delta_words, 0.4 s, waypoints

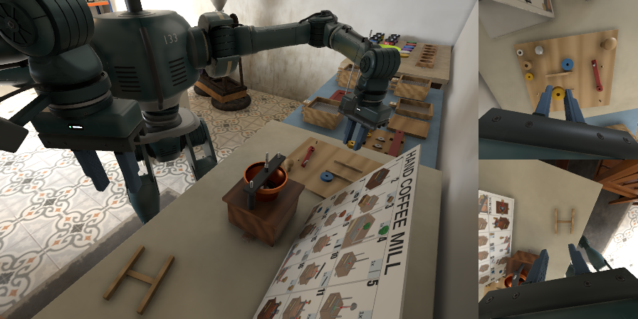R -181 239 255, -1 100 0, -100 -1 9, 40. L 302 372 542, 0 100 1, -48 -1 88, 24. Base. Camera 512, -1 62 79, 100 2 0

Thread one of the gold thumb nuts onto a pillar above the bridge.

R right 0 L left 65 up 31 near 68 tipaway 0 close 23 B500500500
